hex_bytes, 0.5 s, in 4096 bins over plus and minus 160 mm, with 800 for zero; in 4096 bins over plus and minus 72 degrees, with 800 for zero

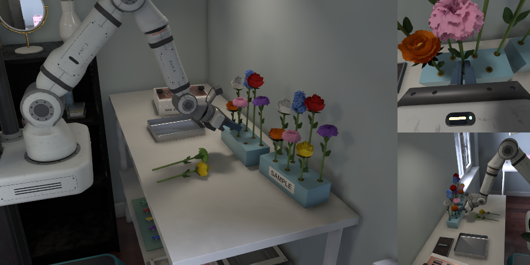R 131 561 1214, 80 53 27, 32 1 -95, 4. Camera 660, 0 43 90, 100 1 0

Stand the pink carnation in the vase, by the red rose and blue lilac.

77880085E800800800FF0
